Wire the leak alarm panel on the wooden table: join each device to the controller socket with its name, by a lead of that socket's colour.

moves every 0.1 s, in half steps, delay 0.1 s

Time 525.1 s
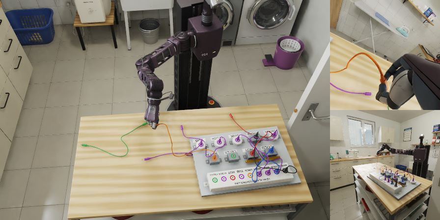C552 R479800463505599488474490404002t515528591i515548592m506538552r491536547l482535543e464784551

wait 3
B502502500
B506508500
B513517500
B521526500
B527534500
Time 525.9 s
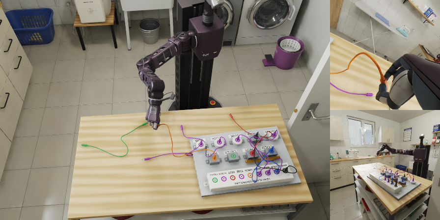C552 R482800462506599488474490404002t515528591i515548592m506538552r491536547l482535543e468784549

B532540500
B536546501
B539549501
B541552500
Rt500508496i502492495 B542552500
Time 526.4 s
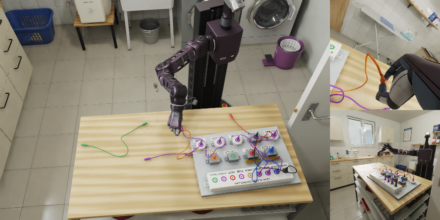C552 R510800452505599488474490404002t515528591i515548592m506538552r491536547l482535543e494784539

B541551500
B538548500
B535545500
B531538500
B525531501
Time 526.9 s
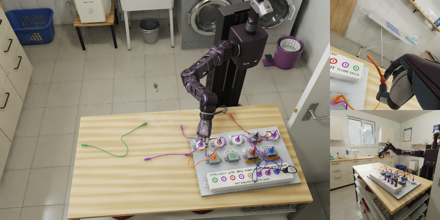C552 R542800440505599489474490404002t514528590i516548592m506538552r491536547l482535543e526784528

B519524500
B511515500
hold
hold
hold
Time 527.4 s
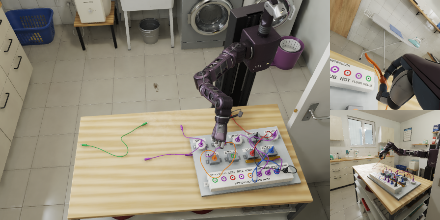C552 R556800435505599489474490404002t514528590i516548592m506538552r491536547l482535543e539784523

hold
hold
hold
hold
hold
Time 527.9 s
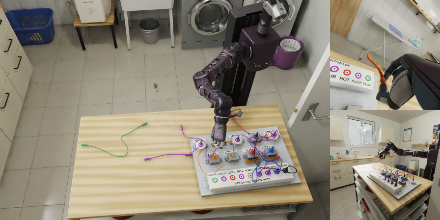C552 R555800435505599488474490404002t514528590i516548592m506538552r491536547l482535543e539784523

hold
hold
hold
hold
hold
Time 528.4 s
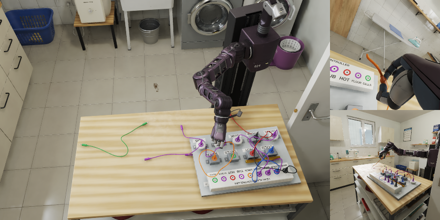C552 R555800435505599488474490404002t514528590i516548592m506538552r491536547l482535543e539784523

hold
R509500499498500497500
R517502494498502492500
R530506488496502486500
R541508482494504478500
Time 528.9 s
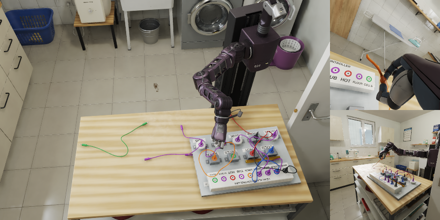C552 R556800435507599488473490404002t514528590i516548592m506538552r491536547l482535543e540784523

R553512475492506472500t502508497
R561516470492506467500
R566518469491506463500
R567518468490506461500
R566520469490508464500
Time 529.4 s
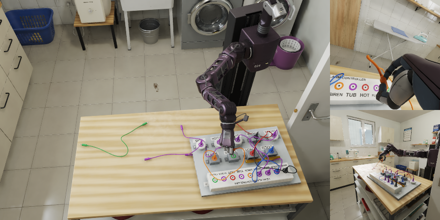C552 R569804428530594481467492406002t515528591i516548592m506538552r491536547l482535543e544787519

R562524471490508464500
R554532476490506464500
R542540484491506466500
R527550490492506472500
R515556498493504476500
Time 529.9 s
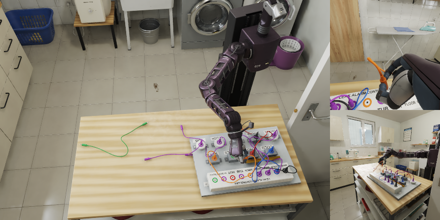C552 R584810420555579472459496409002t515528591i516548592m506538552r491536547l482535543e547794517

R506560501495502484500
R500558504496502490500e491522508
R500550504
R500540504
R501528502
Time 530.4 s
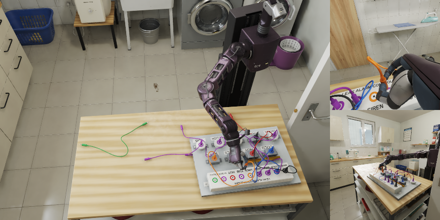C552 R586824420564570468457498410002t515528591i516548592m506538552r491536547l482535543e546801519

R501518502
hold
hold
hold
R509500499501500497500
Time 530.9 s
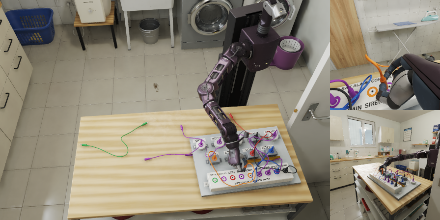C552 R586829420564570468457498410002t515528591i516548592m506538552r491536547l482535543e546803519

R516504495501500494500
R526508489500500493500
R531510486498500489500
R531512486498500489500
R528514488499500491500
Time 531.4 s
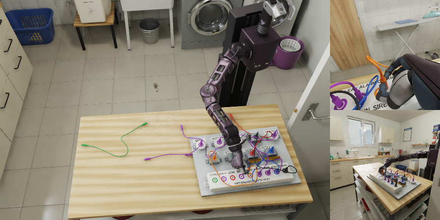C552 R591831417568566468457501410002t515528591i516548592m506538552r491536547l482535543e549804517

R519510493499500494500
R511508498
hold
hold
hold
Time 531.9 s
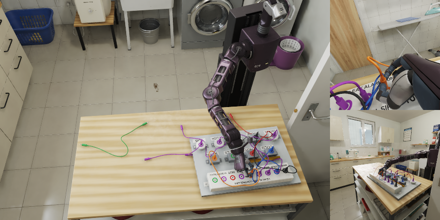C552 R594833415570563467457502410002t515528591i516548592m506538552r491536547l482535543e553806516

R502502503
R502504503
R501506502
R501506502
R502506503
R502506503
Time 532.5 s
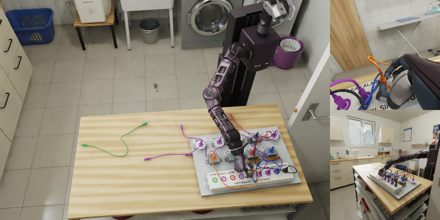C552 R594835415570563467457502410002t515528591i516548592m506538552r491536547l482535543e553807515

hold
Rt502509496i501491494
Rt502510495i501490493
Rt502512494i501488492
Rt501508497i500492495
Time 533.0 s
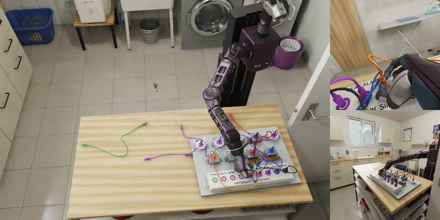C552 R594835415570563467457502410002t516528590i517548592m506538552r491536547l482535543e553808516

hold
R501502502
R504504502t502511495i502490494
R504508502t501512494i502489493
R502508503t501514493i502487492
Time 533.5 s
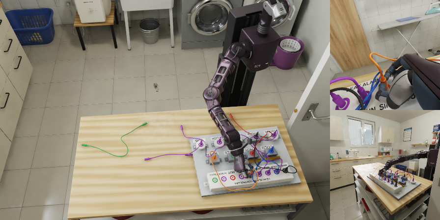C552 R594836415570563467457501410002t516528591i516548591m506538552r491536547l482535543e554808515

R501508502t501515492i501485490
R501508502t502516491i501484489
R501508502
hold
Rt500516491
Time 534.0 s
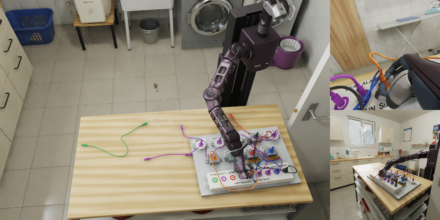C552 R594837415570563467457501410001t518528590i515548592m506538552r491536547l482535543e554808515

hold
hold
R503500505t500512494i503488493
R503498505t500504498i501495498
Rt500499500i500501500
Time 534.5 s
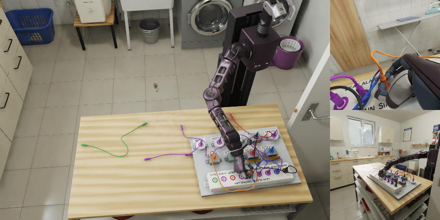C552 R594837415570563467457501410001t518528590i515548592m506538552r491536547l482535543e554808515

R502498503t500497500i500503500
R501490502t500495500i499504500
R501482502
R501474502t500499500i500503500m500500502r500499501l500500501
R501474502t499501500m500499505l501498502
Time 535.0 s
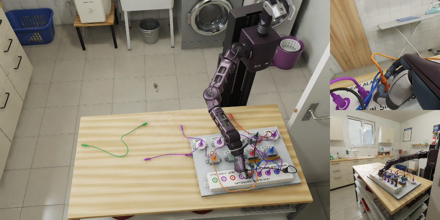C552 R594835415570563467457502410008t518524590i515552592m506538552r491536547l482535543e554808515

R501482502t498501500m500498506r500500504l500499504
Rt498500500m500499506r500499503
Rt498500500m500500505r500499506l500500502
Rl501499504
Rr500500504
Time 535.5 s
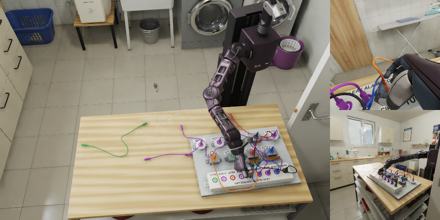C552 R594833415570563467457502410007t515525590i515554592m506536561r491534552l482533547e553807515

R501498502t499505500i500495500m500500501r500500502
R500498500
R502498499t500504500i500495500
Ri500495500
Rt500496500i500495500
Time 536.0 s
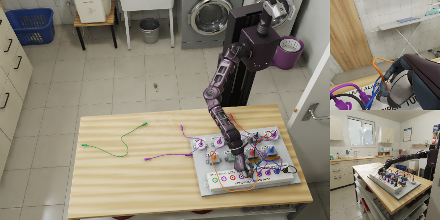C552 R594833414570563467457502410001t514529591i515549592m506536562r491534555l482532550e554807515

Ri501495500
Rt500501499i500498498
Rt501509496i501494495m500501499r500500499l500501499
Rt502515493i503489492m500500497r500500497l501500498
Rt503519490i504485489
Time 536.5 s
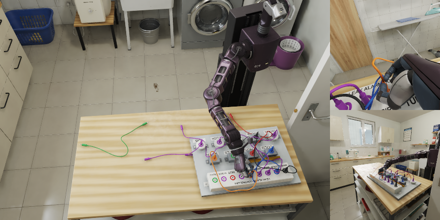C552 R594833414570563467457502410000t514528590i516545591m506537561r491534555l482533549e554807515

Rm500500497l501500498
Rt503519489i504484488m500500497r500500498l501500498
R500504504i504483488r500500498
R501508506t503519488m500500497r500500498l500500498
R501514506r500500498l500500498
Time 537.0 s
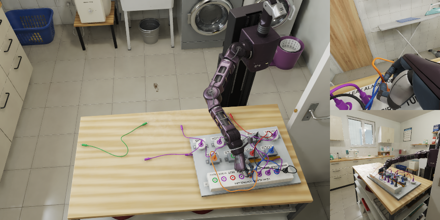C552 R594832414570563467457501410000t515529591i516545592m506536557r492534551l483533546e554807515

R502518503
R503522501m500500498r500501498l500501498
R503524501
R501524502
R501526502m500501499r500501498l500501499
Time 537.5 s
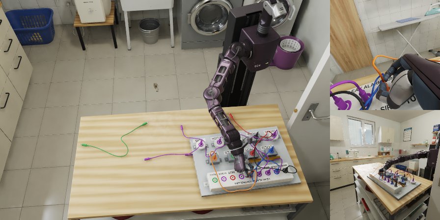C552 R594834415571562467457501410000t516529591i516544591m506537554r492534549l482534543e554808515

R501526502
hold
hold
R502510503t500517490i503485490r500501500l500500501
R502496503t499508496i501496496m500499504r500500503l501499502
R501494502t498497500i499508500m500500505r500499506l500499504
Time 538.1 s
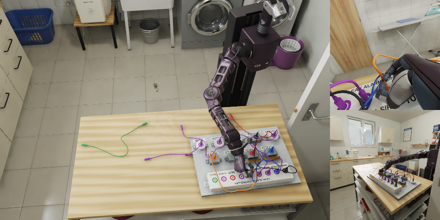C552 R594834415570563467457501410000t517529590i516544591m506537553r492536547l482534543e554808515

R499494503t498492501i498512500m500498507r500499505l500499506
R494492506t498491502i498513501m499500506l500499505
R487492510t499494500i499507500r500500502
R474488516t500498499i500502500
R464484522t500500499m500500501r500500502e465488519
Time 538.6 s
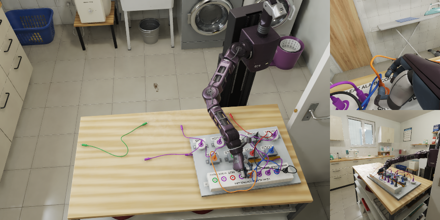C552 R592833416570563467457502410013t514521591i514557591m505537562r492534553l482533549e552807516

R458474523t500501500e460480522
R460464522
R469446519r500499501
R481430514
R491418508
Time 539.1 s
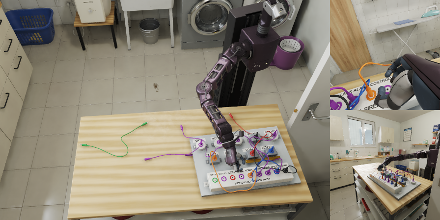C552 R582824420570563467457502410012t514522591i515557591m505536562r492534555l482533550e544803521

R499418506
R499432503
R501452502
R501476502
hold
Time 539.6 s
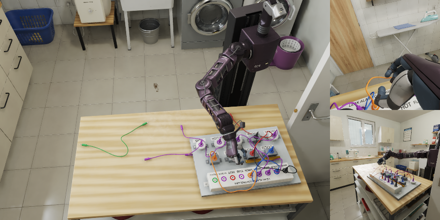C552 R581809420570563467457502410012t514522591i515557591m505536562r492533556l482533550e543797520

hold
B500499500
R502498503 B498492500
B494479500
B491466500
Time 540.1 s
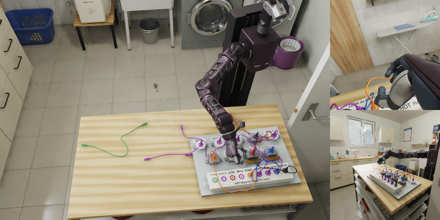C552 R580808420570564467457501410012t514522591i515557591m505536562r492533556l482533550e542797520

B489458500
B489456500
B490460500
B492470500
R511496503 B496484500
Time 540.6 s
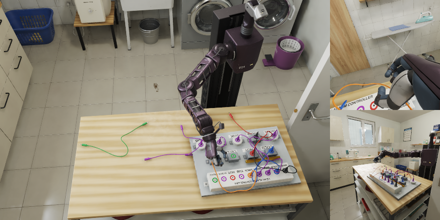C552 R556809419571563467457502410012t514522591i515557591m505536562r492533556l482533550e521797518

hold
hold
hold
hold
hold
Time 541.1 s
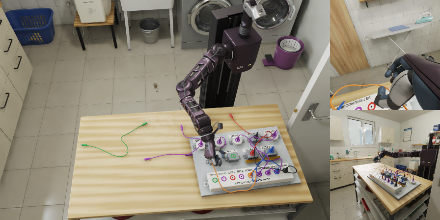C552 R556808419570563467457501410012t514522591i515557591m505536562r492533556l482533550e517796518

hold
hold
R502498503
R490498506
R476498507500498504500
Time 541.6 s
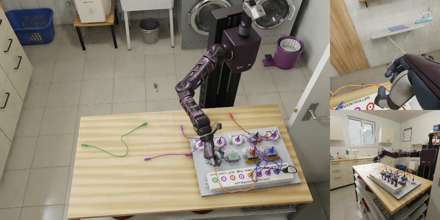C552 R555808419570563467457502410012t514522591i515557591m505536562r492533556l482533550e517796518

R459498513501496509500
R443498518501496516500
R429498522503494524500
R420500526503490531500
R418500527505488535500
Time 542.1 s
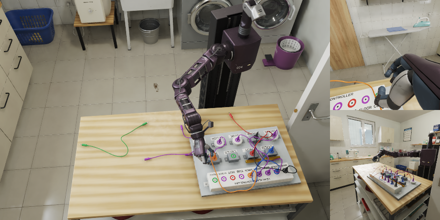C552 R541809422563572471460498408012t514522591i515557591m505536562r492533556l482533550e513795521

R416502528505488539500
R420502526505488539500
R418502527503488540500
R420502526502488538500
R418502527503490540500
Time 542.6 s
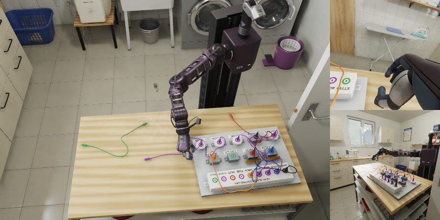C552 R520810429539590479472490404012t514522591i515557591m505536562r492533556l482533550e509792525

R418502527505490539500
R421504528505488539500
R418504527502488538500
R420504526502488538500
R418504527502490538500
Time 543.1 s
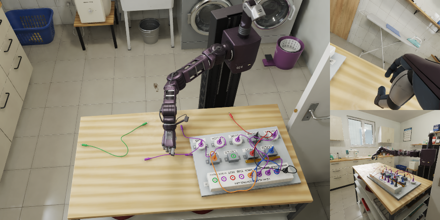C552 R498812435509598485486486402012t514522591i515557591m505536562r492533556l482533550e506790528

R421504528505488539500
R421504528505488539500
R422506527505488539500
R427512526502490538500
R433520525503490540500
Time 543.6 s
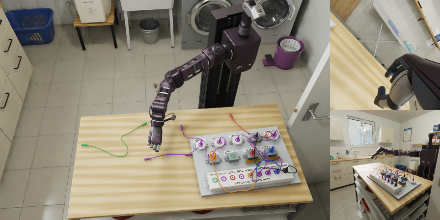C552 R477813441479597488501488401012t514522591i515557591m505536562r492533556l482533550e503789531

R449534520503488540500
R466550514503488540500
R484568508502488538500
R496582505504488537500
R505588504505488535500
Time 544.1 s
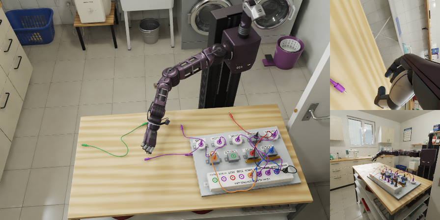C552 R466825445449585487514493401012t514522591i515557591m505536562r492533556l482533550e499791538

R507586503504490533500
R507574503501492525500
R507562503502494518500
R506542501500496512500
R503524501
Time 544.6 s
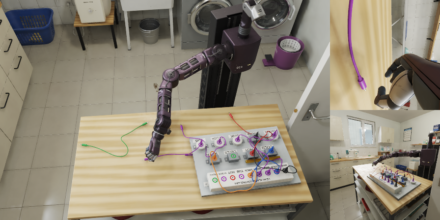C552 R466843445432572485522500402012t514522591i515557591m505536562r492533556l482533550e498796539

R501510502
hold
hold
hold
R501504502t500502499i500498499
R498512504501502502500t501505498i501495498m500500498r500501498l500500499
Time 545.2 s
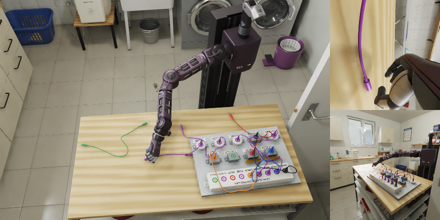C552 R466846445431571484522500402012t514522591i515557591m505536562r492533556l482533550e499797539

R494524506t500502499i500498499m500500499r500500499l501500500e505502492
R493530507500504500500t501506498i501495498m500500498r500500498l500501499
R496528505t500500501i500499501m500500501r500500501l500500501
R498528504t500504499i500495499m500500499r500500499l500500499
R499520503t499496502i499503502m500500502r500500501l500500501
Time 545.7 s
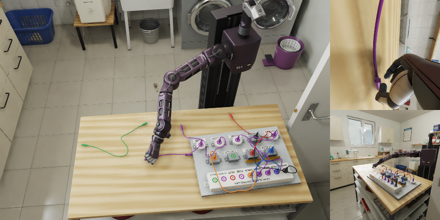C552 R464852446431571486520500402004t515527589i515552590m505536561r492534554l482533549e500798537

R501514502
Rt500496501
hold
hold
hold
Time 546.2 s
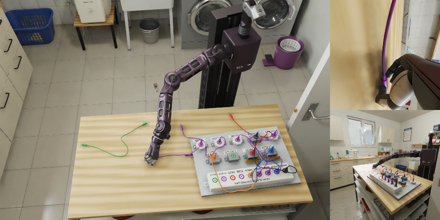C552 R464854446431571486520500402008t514525590i515554591m505536563r492534555l482533550e501799537

R505500504t501504501i501496501
R508500505
R508500505i501495500
Rt500502500i500494500
Ri500495500
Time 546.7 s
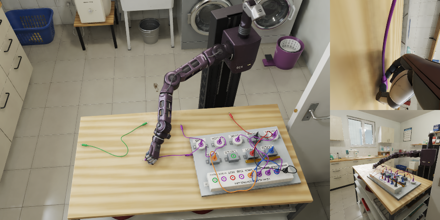C552 R465854446431571485520500402003t514528591i515551592m505536563r492534555l482533550e500799537

Rt500497499i500499499
Rt501502498i501496497m500500499l500500499
Rt502507496i502492495m500500497r500500498l500500498
Rt501511495i502489494l501500498
Rm500500497r500500497l501500498
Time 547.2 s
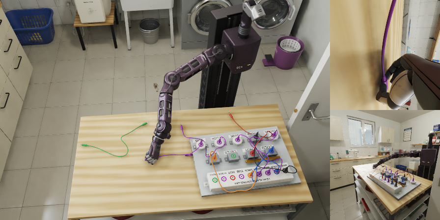C552 R465854446431571486520500402002t515528590i516549591m505536561r492534554l482533549e500799537

R501494502t502513493i503487493m500500497l501501498
R501482502502502499500t502514492i503487492r500500498
R501458502500502496500t502514493m500500497r500500498l500500498
R504432502499502491500t501509496i502491496r500500498l500500498
R507408503499504484500t501507497i501493497m500500497r500500498
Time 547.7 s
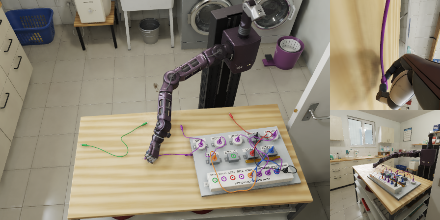C552 R464849446432572487519500402002t515528590i515548591m505536556r492534551l482534546e499798538

R509390504498506478500r500500498l500500498
R511380503497508472500
R511376503497510469500m500501499r499501498l500501499
R513380502497508469500
R514384501497508469500
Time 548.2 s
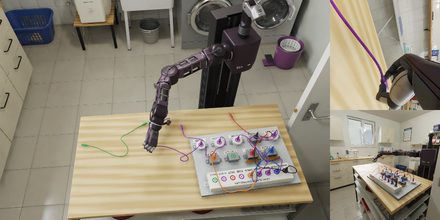C552 R467822447448585489512495401002t515528590i515548592m505537554r492534548l482534543e497791540

R525396499497510469500t501509495i502491495m500501499r500501499l500501499
R541414494497510469500t501511494i502490494
R562440486497510469500t501513493i502488493r500501499
R581466479497508469500t502514493i503487492r500501500
R598488473497508469500t502513493i502488492
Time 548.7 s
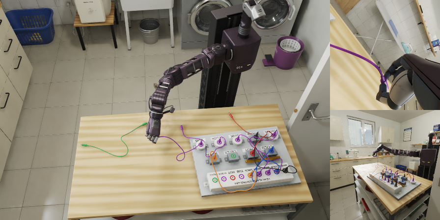C552 R477802445472596489503490401002t514528590i517548592m505538553r492535547l482535543e502786533

R606502470497508469500t501507497i500492496r500501500e516502483
R612508469497510469500t502509496i502491495e516504481
R615508469496510467500t502511495i502490494e516504481
R615508469496508467500t502512493i503488492
R612508469498508466500t502514492i502487491
